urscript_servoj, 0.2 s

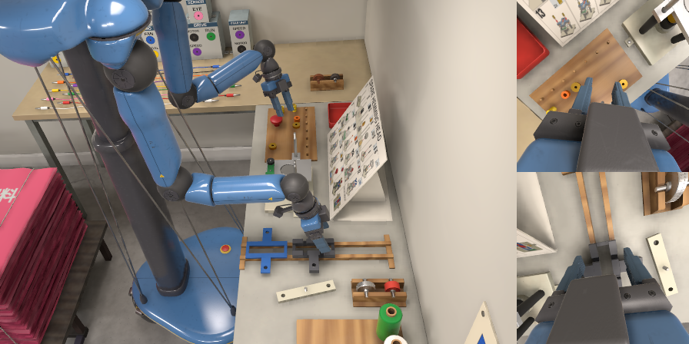R joints 3 -3 98 1 -75 -3, 492 -233 76, 34 0 -94, 0 -100 0, 74. L joints 32 -12 117 25 -101 -76, 375 290 142, 27 -33 -91, -76 -65 1, 38. Torso joints 755. Base. Camera 453 -1087 1175, -10 71 -69, 99 6 -9
servoj([0.0515, -0.0552, 1.7142, 0.0193, -1.3135, -0.0563]) # right
rq_move(54) # right
servoj([0.5596, -0.2093, 2.0461, 0.4424, -1.7547, -1.3222]) # left
rq_move(151) # left
set_torso([0.755])
set_base([0.000, 0.000, 0.0000])

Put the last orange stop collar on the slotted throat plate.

servoj([0.6510, -0.0957, 1.8502, 0.4460, -1.7481, -1.5023]) # left
